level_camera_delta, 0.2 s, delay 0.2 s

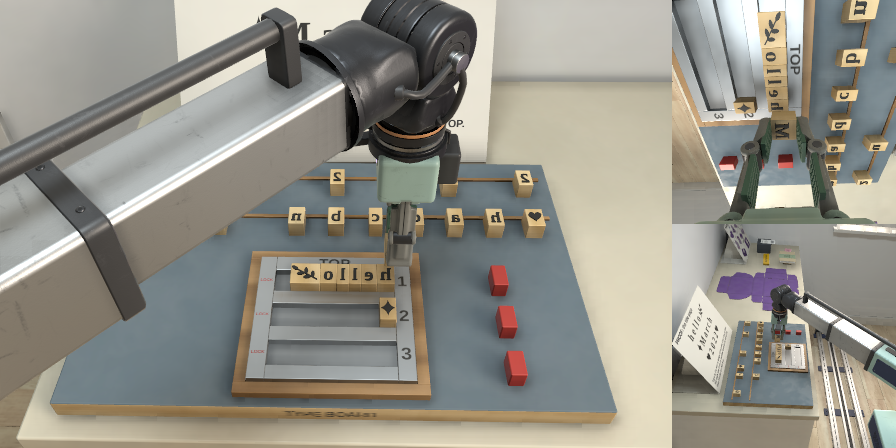R 60 486 449, 0 100 0, 3 0 100, 27. Camera 584, -1 72 70, 100 1 0

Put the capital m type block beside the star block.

R461526448500500500491
